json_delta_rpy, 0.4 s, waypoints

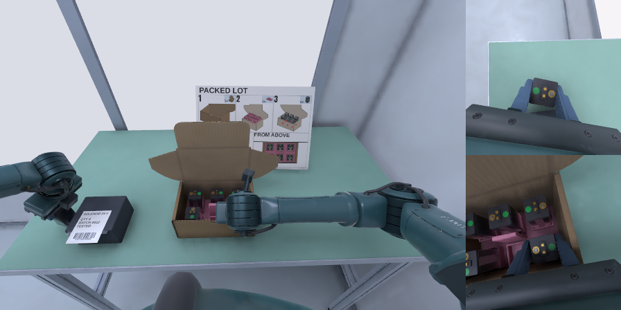R 425 -102 63, 51 -10 -85, -19 -98 0, 43. L 533 382 83, 22 48 -85, 89 -45 -2, 38. Base. Camera 112 -17 572, 73 -16 -67, -21 -98 0

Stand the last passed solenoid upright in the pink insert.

{"right": {"position": {"x": -0.3, "y": 0.7, "z": 6.1}, "rotation": {"roll": 0.1, "pitch": 0.0, "yaw": 0.0}}, "left": {"position": {"x": -6.3, "y": -25.7, "z": 89.8}, "rotation": {"roll": 0.2, "pitch": -0.1, "yaw": -4.9}, "grip": 0.00}}
